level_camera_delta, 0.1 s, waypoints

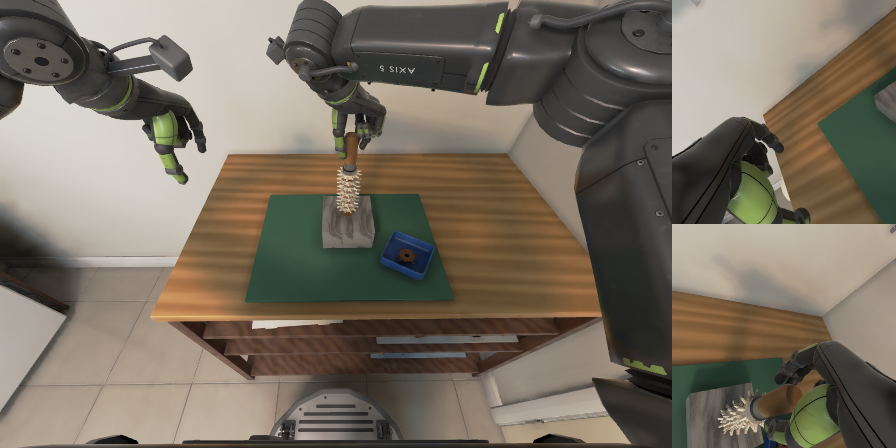R 33 278 454, 0 100 0, 65 0 76, 37, tips 15 20 124, 24 73 126, 6 73 125, -10 40 64, -21 39 59. L -239 242 353, -1 100 -1, 0 -1 -100, 47, tips 15 -4 123, 15 -89 124, 6 -44 74, -10 -41 66, -22 -39 60. Base. Head 0 49. Camera 1350, 0 75 66, 100 0 0

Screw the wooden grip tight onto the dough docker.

R500499500501469501499t499500500i500500500m500501500r500500502l500500500 L501500500500500500499t500499500i500500500m500500500r500500500l500500500 B500500500 E505496
